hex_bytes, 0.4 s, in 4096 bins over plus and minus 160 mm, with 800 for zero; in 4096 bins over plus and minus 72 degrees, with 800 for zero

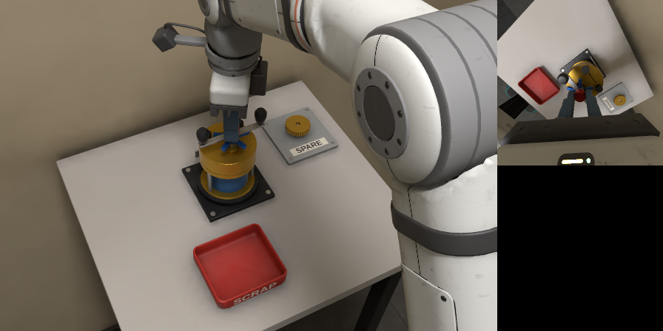R -5 610 579, 0 100 0, 8 0 100, 21. Camera 763, 2 77 64, 100 -3 0

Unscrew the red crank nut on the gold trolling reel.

7FD7FB80080080129DFFF
